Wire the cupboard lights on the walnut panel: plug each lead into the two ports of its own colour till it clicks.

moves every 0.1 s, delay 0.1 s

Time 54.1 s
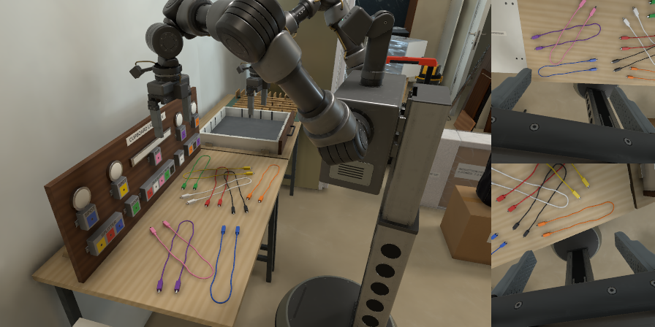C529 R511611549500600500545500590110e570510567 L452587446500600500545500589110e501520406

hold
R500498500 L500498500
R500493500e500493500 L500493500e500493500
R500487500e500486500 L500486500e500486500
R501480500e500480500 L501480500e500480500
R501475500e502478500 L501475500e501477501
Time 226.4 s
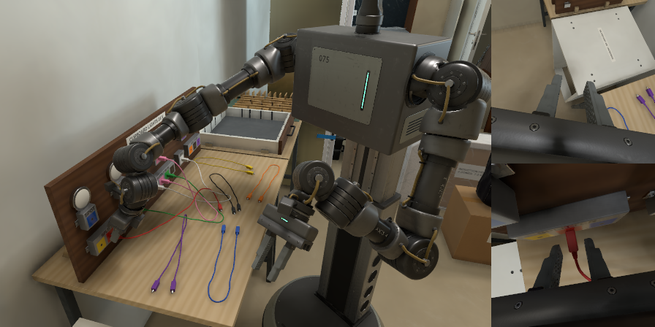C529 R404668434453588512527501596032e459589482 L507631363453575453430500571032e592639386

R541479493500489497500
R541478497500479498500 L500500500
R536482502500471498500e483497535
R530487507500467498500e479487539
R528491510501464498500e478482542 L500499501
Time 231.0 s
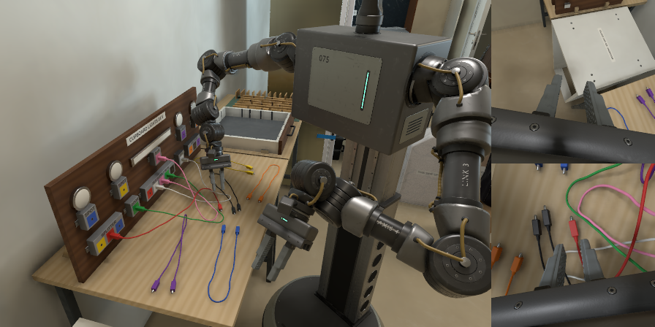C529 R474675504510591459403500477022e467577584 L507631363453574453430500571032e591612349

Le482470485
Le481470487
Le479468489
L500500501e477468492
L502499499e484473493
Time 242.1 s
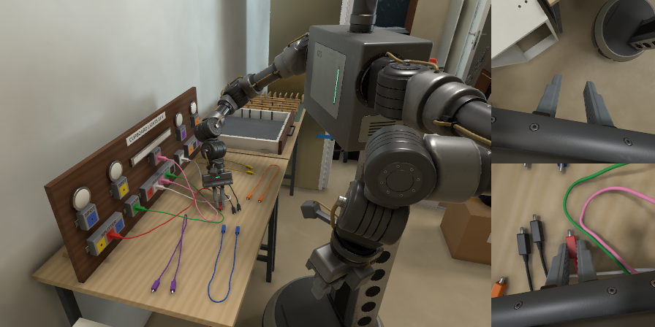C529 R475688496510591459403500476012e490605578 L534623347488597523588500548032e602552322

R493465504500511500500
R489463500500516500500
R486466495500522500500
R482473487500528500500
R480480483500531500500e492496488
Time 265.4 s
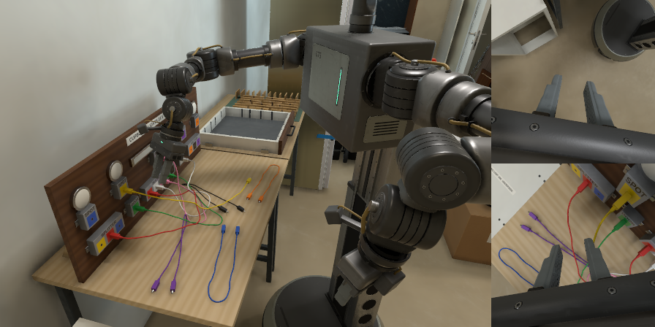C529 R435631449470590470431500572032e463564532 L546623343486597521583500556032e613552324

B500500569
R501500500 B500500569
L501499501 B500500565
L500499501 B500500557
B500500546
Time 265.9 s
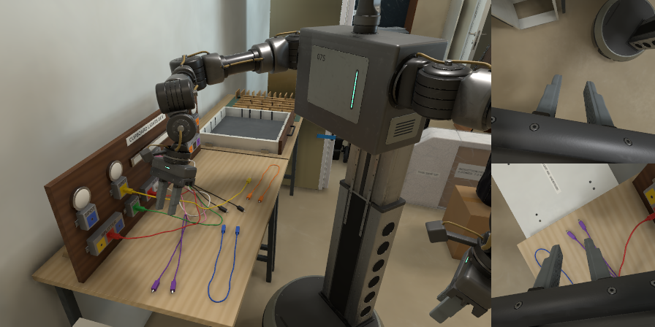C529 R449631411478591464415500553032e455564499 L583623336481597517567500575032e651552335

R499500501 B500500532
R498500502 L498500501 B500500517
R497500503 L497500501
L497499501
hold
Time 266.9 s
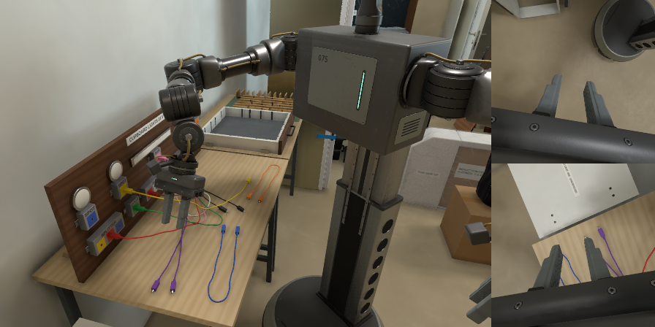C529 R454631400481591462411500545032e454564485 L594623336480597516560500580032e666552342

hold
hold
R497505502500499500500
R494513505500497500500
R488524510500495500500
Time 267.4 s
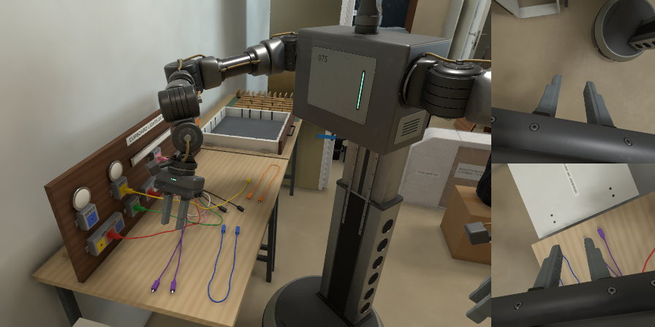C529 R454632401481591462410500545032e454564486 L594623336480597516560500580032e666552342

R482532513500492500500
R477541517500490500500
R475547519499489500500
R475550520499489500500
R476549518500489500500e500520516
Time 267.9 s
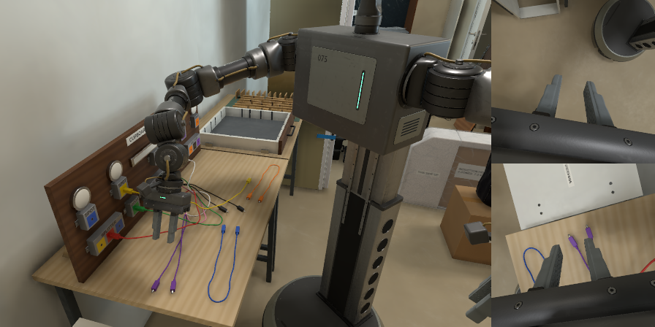C529 R443652409487591459405500530032e452575496 L594623336480597516560500580032e666552342

R481546512500492500500
R487541505500495500500
R494532499499497500500
R497522497
R500511498500500501500
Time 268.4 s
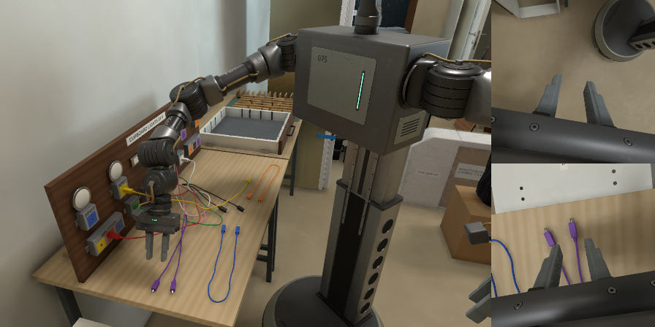C529 R436673412493590458402501519032e454585498 L594623336480597516560500580032e666552342

hold
hold
hold
hold
R499506497
R499512494500501499500
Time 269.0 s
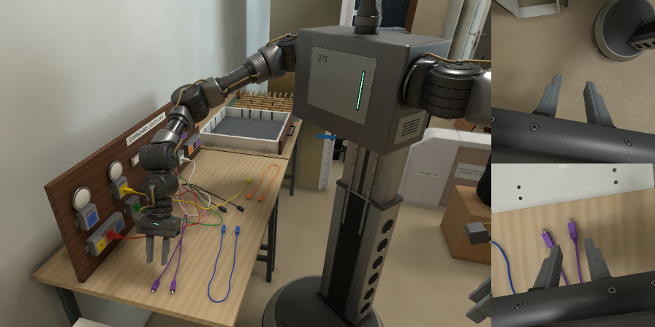C529 R436674412492590458402500519032e455587497 L594623336480597516560500580032e666552342

R499519492
R498522490
R498522490
R499520491
R499517493
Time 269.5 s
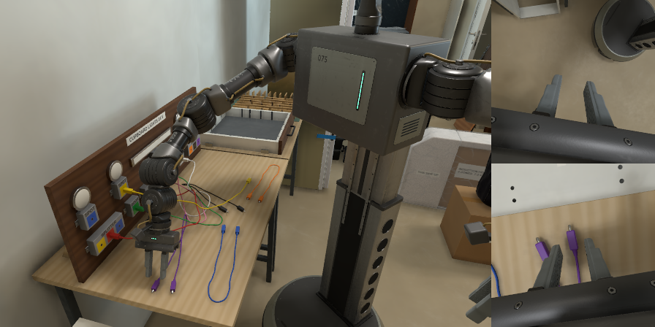C529 R435685407492591458402501520032e461592488 L594623336480597516560500580032e666552342

R499514494
R499508497
hold
hold
R500500500501500500468
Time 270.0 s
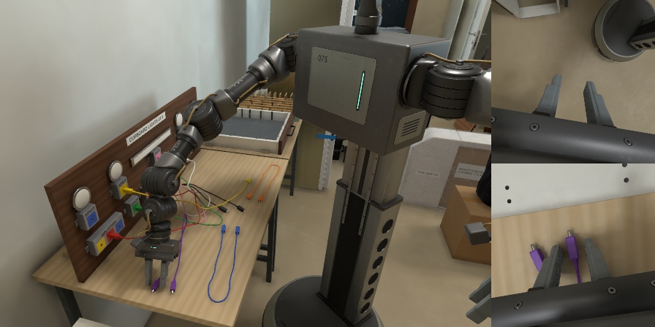C529 R435689405492591458402501520032e466595482 L594623336480597516560500580032e666552342

hold
R500500500500500500500
hold
hold
hold
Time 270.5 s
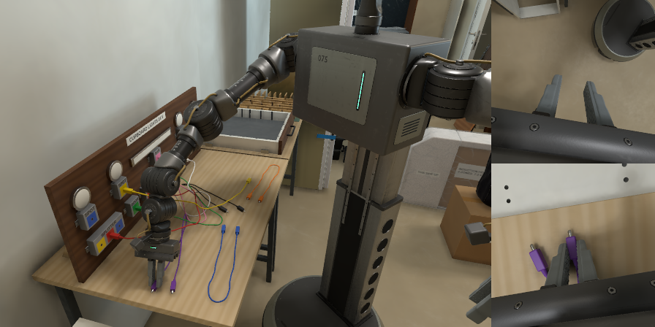C529 R435689405492591459402501520012e467595482 L594623336480597516560500580032e666552342

hold
hold
R501492499
R503482499
R504469498
R506462499e481477514
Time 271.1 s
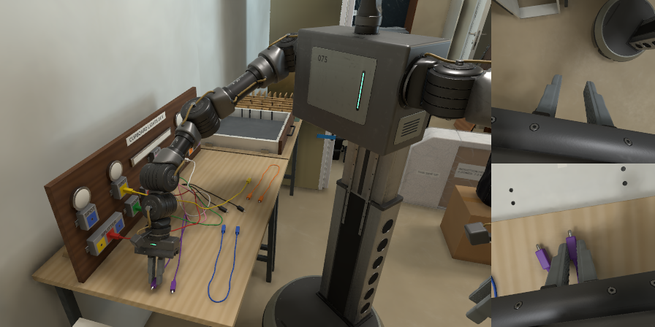C529 R436685405492591459402500520012e464594484 L594623336480597516560500580032e666552342

R507455498500499500500e481473513
R510453499e483474512
R514451501500498500500e484475514
R519450505499498500500e483473517
R526449510499497499500e484474520
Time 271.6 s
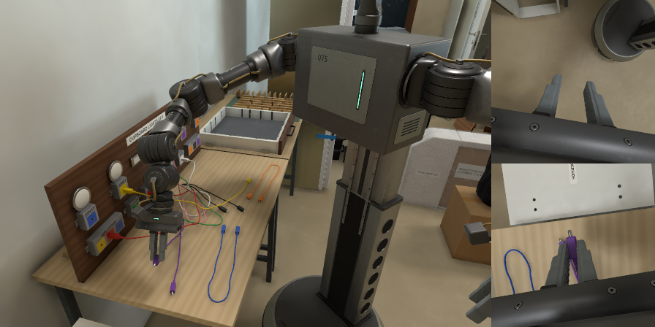C529 R441661405492590458402500518012e455581491 L594623336480597516560500580032e666552342

R532447515499496499500
R535446517499495499500
R536448518499495500500
R537448518499495500500
R538447518499496499500e494468507
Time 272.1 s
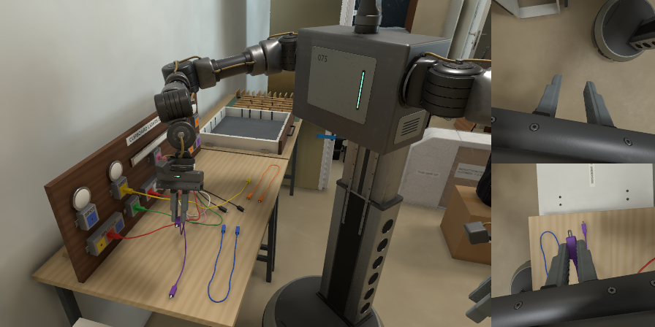C529 R458634412495589455401500511012e449569502 L594623336480597516560500580032e666552342

R537446518500496499500e495456504
R537448518500495499500e498449502
R534453516500495500500e500446503
R530459514499496499500e503453503
R522470511500497499500e503469502
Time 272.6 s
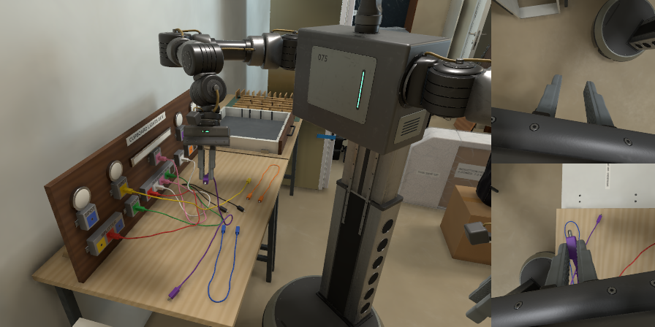C529 R476608420498588453400499504012e447547505 L594623336480597516560500580032e666551342

R514480507
R507490503
R502497501
hold
hold
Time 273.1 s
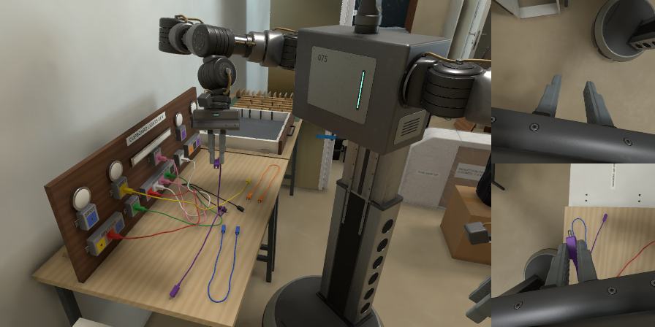C529 R481601423500588453400500502012e448538505 L594623336480597516560500580032e666552342

hold
hold
hold
hold
B500500495
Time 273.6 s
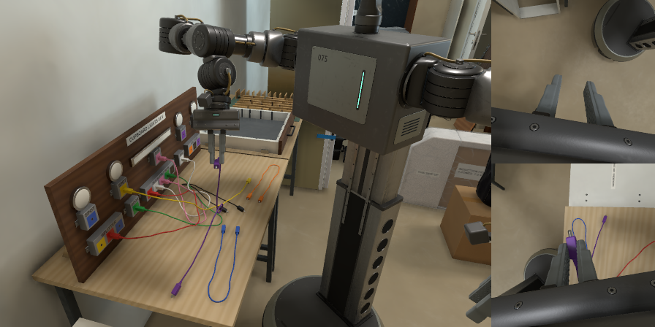C529 R481601423500588453400500502012e448538505 L594623336480597516560500580032e666552342

B500500485
B500500471
L498499501 B500500458
R498500502 B500500447
L497499501 B500500438
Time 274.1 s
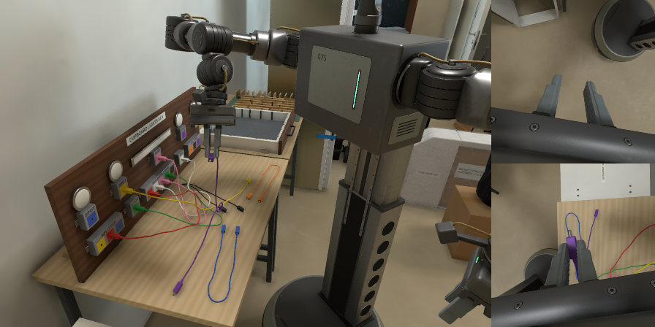C529 R476601433495589454401500512012e450538516 L580623336481597518568500574032e655552336

R499500502 B500500432
B500500428
B500500425
B500500423
L500500501 B500500426
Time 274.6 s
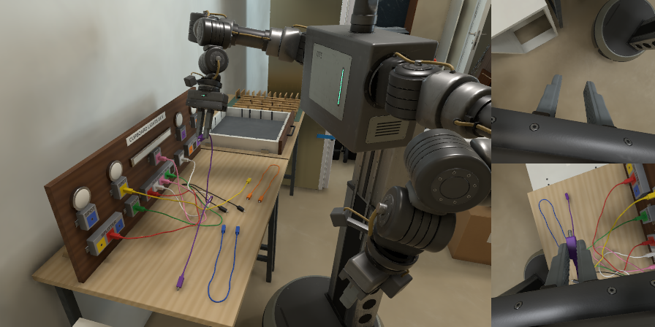C529 R467601465483588457407501537012e463538551 L541623344487597522585500553032e615552324

B500500431
B500500437
B500500446
B500500457
L501500499 B500500469
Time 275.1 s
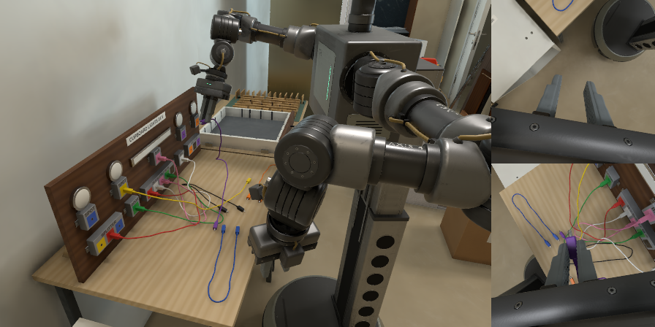C529 R466601495473588462419501558012e484538580 L510623360492597524595500531032e574552322

L502500499 B500500481
R500500498
L502500498
hold
hold
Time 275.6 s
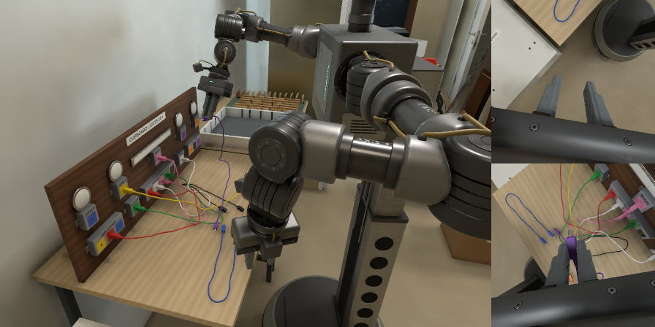C529 R467601500471588463422501562012e490538586 L505623363493597525596500527032e565552324

hold
hold
hold
hold
hold
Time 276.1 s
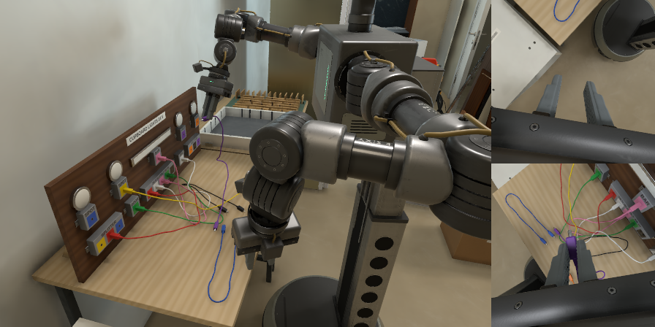C529 R467601500471588463421501562012e490538586 L505623363493597525596500527032e565552324

hold
hold
R500504507500501500500
R501509515501502500500
R502515525501503500500
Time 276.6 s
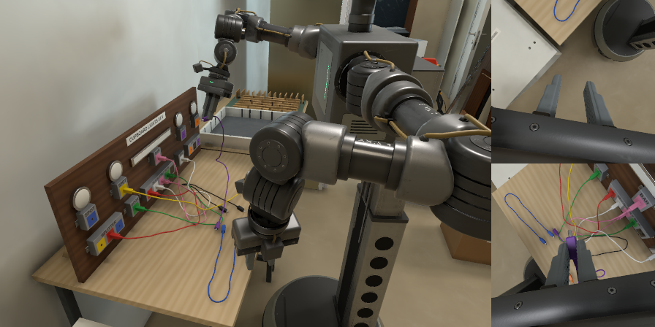C529 R467602502471589464422500563012e490538586 L505623363493597525596500527032e565552324

R502519533501504500500
R502522538501504499500
R502524539501504499500
R502524538501504499500
R502524538501505499500
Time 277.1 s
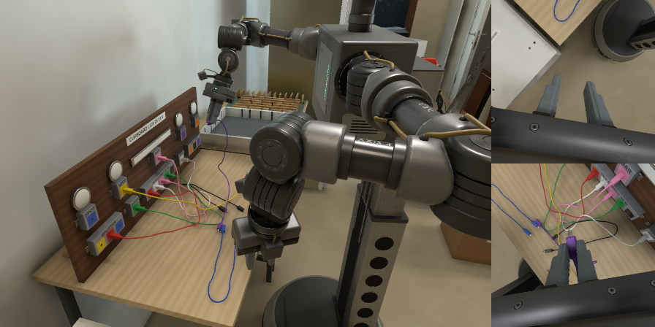C529 R468613519470589467426500568012e497546600 L505623363493597525596500527032e565552324

R502523538501505499500
R501523539501506499500e522513530
R497524540501508499500
R491525541501510500500
R483526543500513500500
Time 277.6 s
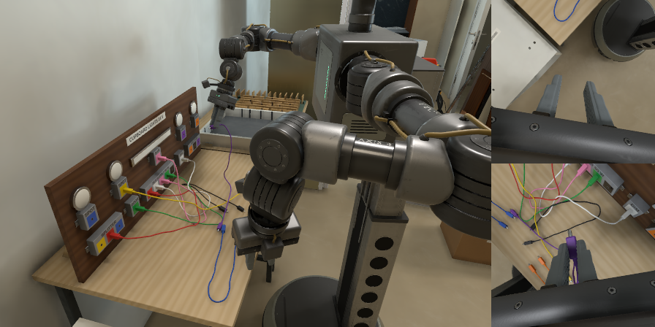C529 R469625539468590472435500576012e508554614 L505623363493597525596500527032e565551324

R477526542500517500500
R473524538500521501500
R473521532500524501500
R474518523500529501500
R477514514500532501500e483503484
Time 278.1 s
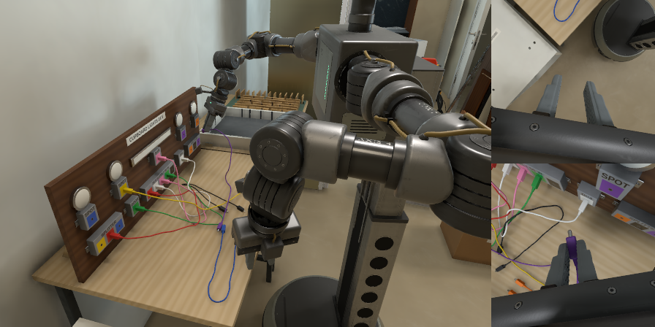C529 R457637559460590484464500593012e516562621 L505623363493597525596500527032e565551324

R479511507501531501500e477503478
R479509505501528500500e477504477
R481509504500524500500e480505477
R482509504500521500500e482504478
R486508504500516500500e486502482
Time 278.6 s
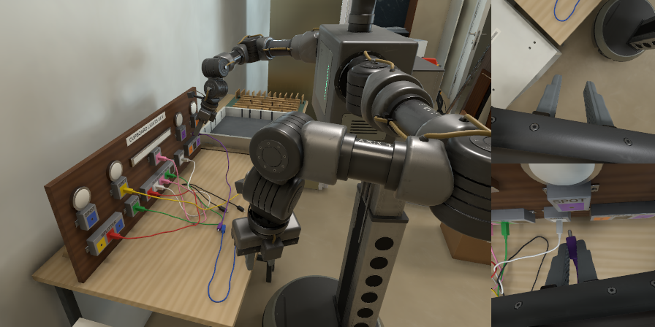C529 R446643563457590506513500599012e506565611 L505623363493597525596500527032e565552324

R490505503500511500500
R495502501500506501500
hold
hold
hold
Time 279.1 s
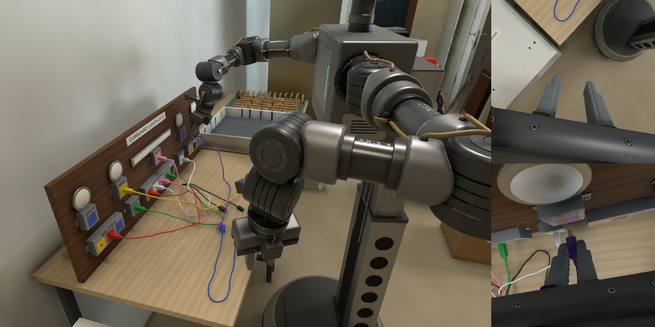C529 R443645564458590512527500596012e502566606 L505623363493597525596500527032e565552324

hold
hold
hold
hold
hold
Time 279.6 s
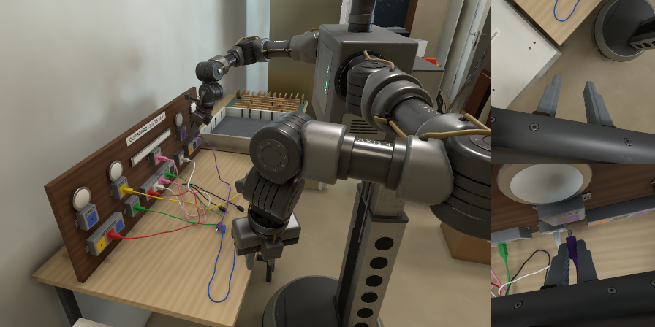C529 R443645564458590512527500596012e502566606 L505623363493597525596500527032e565552324

hold
hold
hold
hold
hold
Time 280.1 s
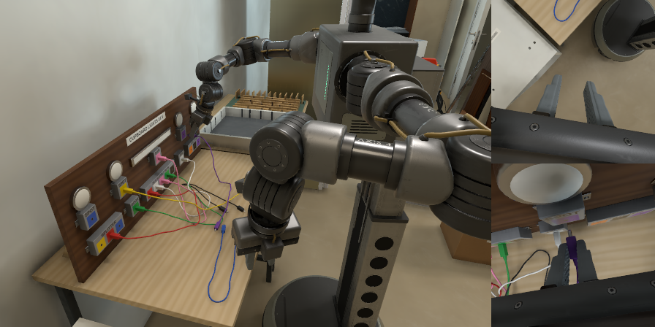C529 R443645564458590512527500596012e502566606 L505623363493597525596500527032e565552324

R498500501500500499500
R494500501
R491500501
R489500502
R489499503
R489499503
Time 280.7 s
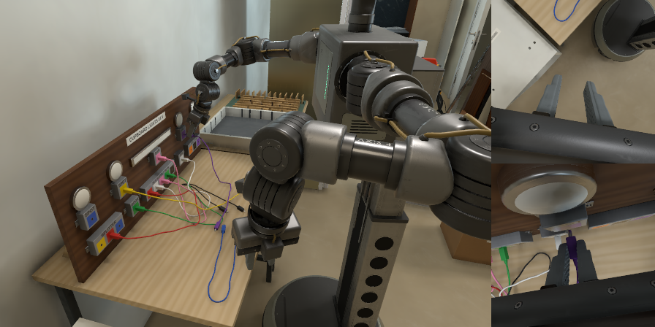C529 R439645564459590512527500596012e501566605 L505623363493597525596500527032e565552324

R486500504
R485501504
R488501504
R489501504
hold
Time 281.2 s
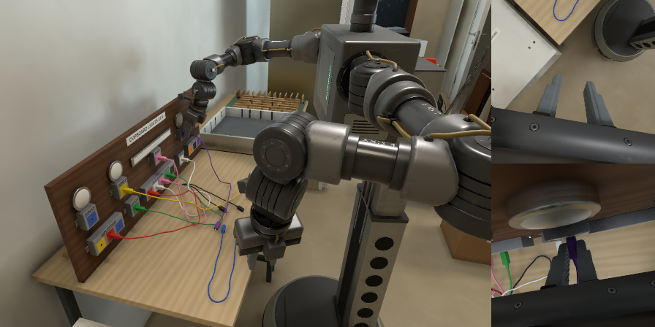C529 R437645565460591511527500596012e500566603 L506623363493597525596500527032e565552324

hold
R493501503
R497501502
R499501501
R501501500
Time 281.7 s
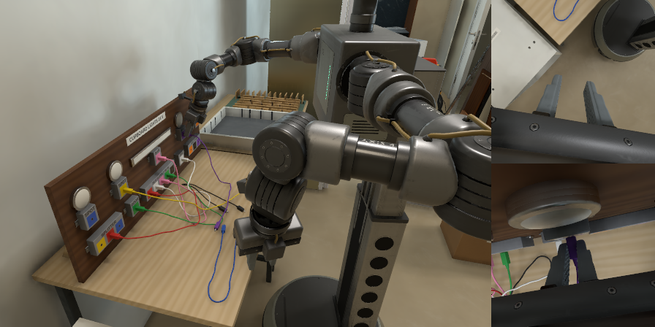C529 R437645565460591511527500596012e500566604 L505623363493597525596500527032e565552324

R501501500
hold
hold
R501500500500500500520
hold
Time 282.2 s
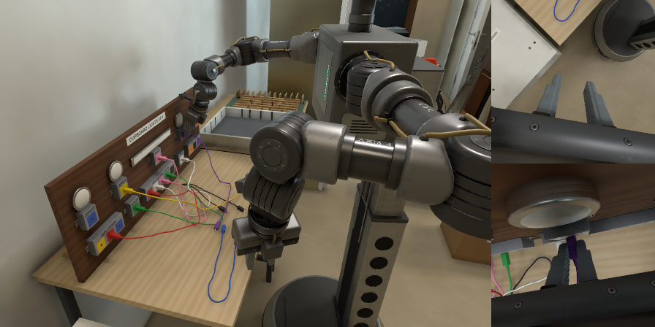C529 R437645565458590512527500596012e501566604 L505623363493597525596500527032e565552324

hold
R501500500
hold
hold
R502497500500498500500
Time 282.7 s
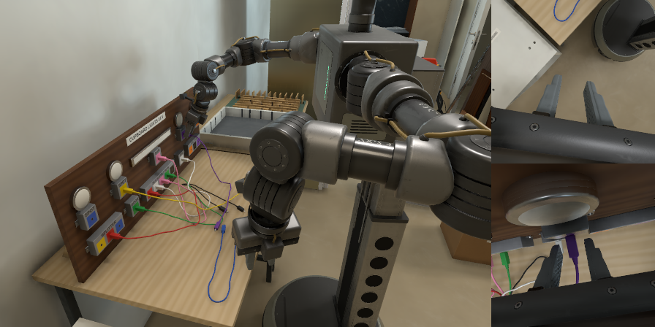C529 R438645565458590512527500596032e501566604 L505623363493597525596500527032e565552324

R507493498500496499500
R514487496500491499500
R521482493500484499500
R526481490500477499500
R527484486500472499500e516490520
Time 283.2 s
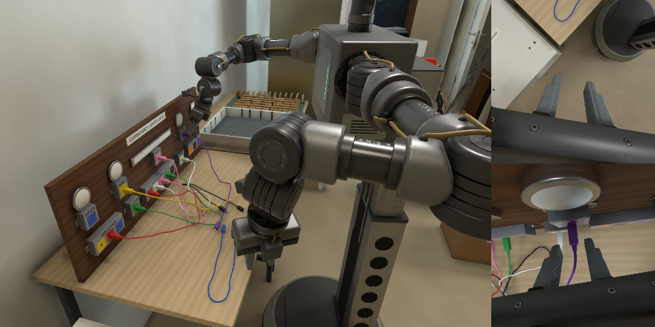C529 R443640563458591506514500599032e504563609 L505623363493597525596500527032e565552324

R527489483500469499500e516493519
R526492481499467500500e517497517
R525495477499467500500e513498513
R525499472500468499500e505500506
R524504464500472499500
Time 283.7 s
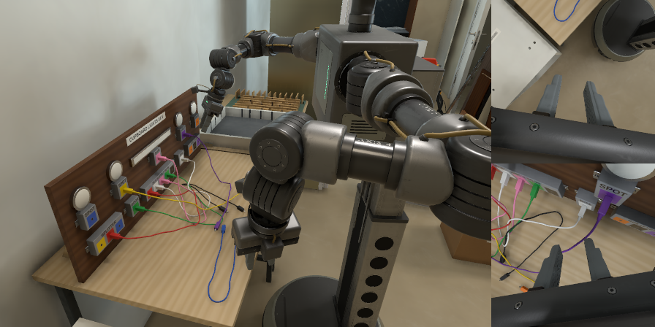C529 R456635554461591484461500592032e512560618 L505623363493597525596500527032e565552324

R523510455500476499500
R521514448501479499500
R520517445501481499500
R519518446501483499500
R520518446501483498500e474512459
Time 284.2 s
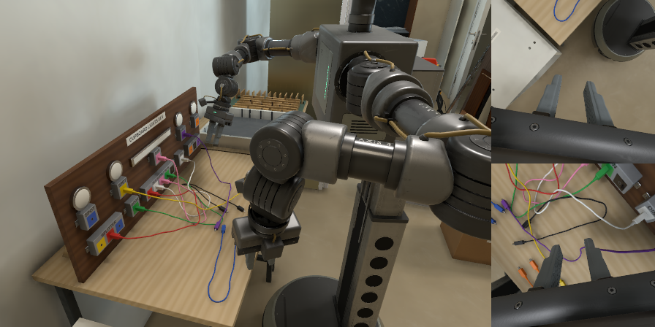C529 R467640530472592471426499567032e504565608 L505623363493597525596500527032e565552324

R520517447501483499500
R519518446501482499500
R517522448502484499500
R513525451502487499500
R508529457502491499495
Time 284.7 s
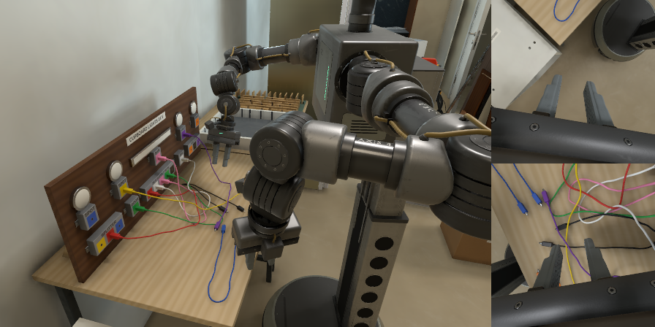C529 R476650503484593466409500542032e491573586 L505623363493597525596500527032e565552324

R502533462502494499500
R499534468503496499493e496518459
R498534470503498500500e498517460
R497529474502499500500
R498523480502499500500
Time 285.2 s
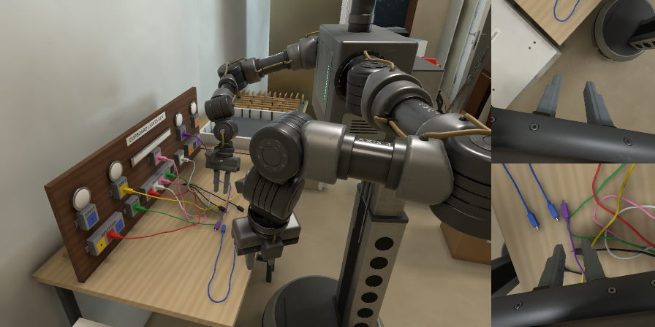C529 R477666483490595470405500532024e487583563 L505623363493597525596500527032e565552324

R499513489501499500500
R500506496
R500501500
hold
hold
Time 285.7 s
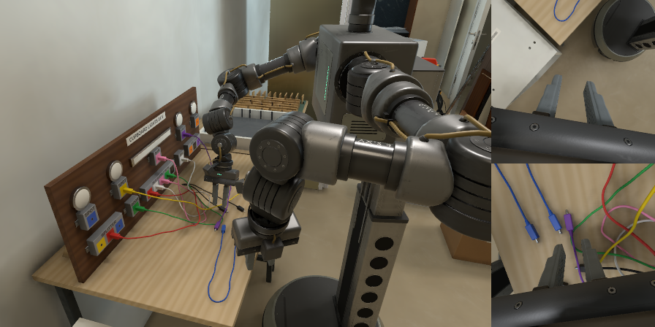C529 R476673477490595471405500531024e488588556 L505623363493597525596500527032e565552324

R498504493500500500497
R496508486
R495513480501501499500
R494515478
R494516476501501500500
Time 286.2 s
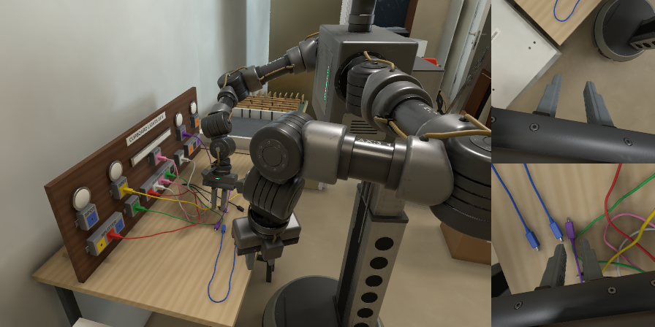C529 R475676473491595471405500531021e488589550 L505623363493597525596500527032e565552324

R494516476
R495516481501500500500
R497516488
R498514495
R500513500
